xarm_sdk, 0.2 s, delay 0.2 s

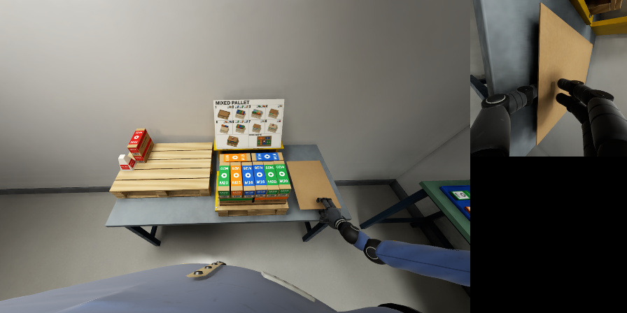R 641 -412 37, 77 19 -61, 60 14 79, 29, tips 0 -26 176, 15 25 178, -15 26 178. Base. Camera 130 6 994, 63 13 -76, 20 -98 -1
arm.set_servo_cartesian([641.3, -412.0, 37.3, 127.8, -0.2, 103.4])
arm.set_gripper_position(163)
arm.move_thumb(0.0, -26.1, 176.0)
arm.move_index(15.2, 25.5, 178.0)
arm.move_middle(-15.2, 25.5, 178.1)
base.move(0.0, 0.0, 0.0)

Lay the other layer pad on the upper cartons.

arm.set_servo_cartesian([644.5, -410.8, 36.9, 127.9, -0.2, 103.5])
arm.set_gripper_position(143)
arm.move_thumb(0.0, -23.2, 176.5)
arm.move_index(15.2, 21.4, 178.0)
arm.move_middle(-15.2, 21.5, 178.1)
